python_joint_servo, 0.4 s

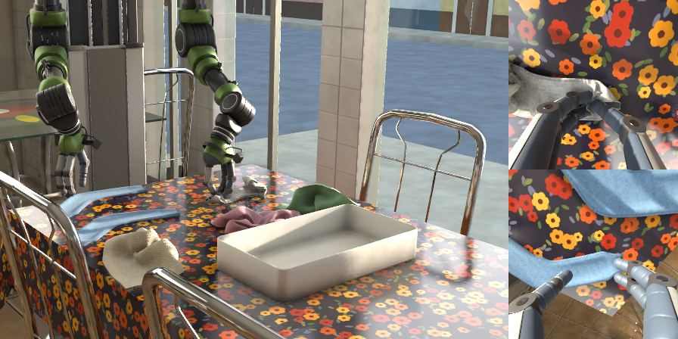R joints 18 -15 93 21 -111 32, 291 -251 851, 3 0 -100, 67 -75 2, 59, tips 0 -39 145, 12 38 147, -12 38 147. L joints -8 -5 75 43 -63 90, 403 107 800, 0 1 -100, 17 -98 -1, 0, tips 0 4 146, 12 -9 146, -12 -8 146. Torso joints 813. Base. Camera 2038 -904 1391, -79 55 -26, 56 83 2
right.servo_j([0.313, -0.266, 1.628, 0.360, -1.942, 0.553])
right.gripper.move(0.059)
right.move_thumb(0.000, -0.039, 0.145)
right.move_index(0.012, 0.038, 0.147)
right.move_middle(-0.012, 0.038, 0.147)
left.servo_j([-0.148, -0.087, 1.303, 0.747, -1.092, 1.577])
left.gripper.move(0.000)
left.move_thumb(0.000, 0.004, 0.146)
left.move_index(0.012, -0.009, 0.146)
left.move_middle(-0.012, -0.008, 0.146)
torso.move(0.813)
base.move(0.000, 0.000, 0.000)

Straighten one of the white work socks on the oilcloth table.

left.servo_j([-0.128, -0.106, 1.354, 0.749, -1.132, 1.583])
left.move_thumb(0.000, -0.024, 0.127)
left.move_index(0.012, 0.012, 0.136)
left.move_middle(-0.012, 0.013, 0.136)
